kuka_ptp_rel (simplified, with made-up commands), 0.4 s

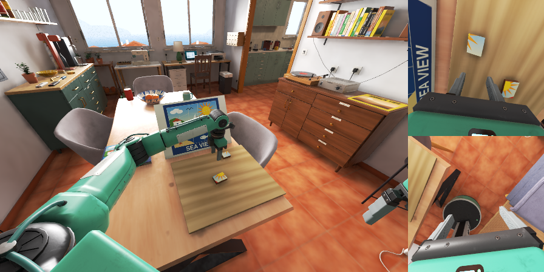R joints 101 65 -79 128 -73 103 -115, 425 -287 252, 0 0 -100, 0 -100 0, 110. L joints 68 33 -65 82 70 -100 3, 674 213 60, -1 0 -100, -66 -75 0, 50. Torso joints 532. Base. Camera 135 36 579, 74 34 -58, 41 -91 0

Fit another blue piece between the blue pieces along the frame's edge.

R: PTP_REL {A1 0.05, A2 0.00, A3 0.03, A4 0.08, A5 0.05, A6 0.02, A7 0.09}
L: PTP_REL {A1 2.88, A2 -8.51, A3 -0.68, A4 -14.05, A5 -1.99, A6 1.80, A7 -4.18}
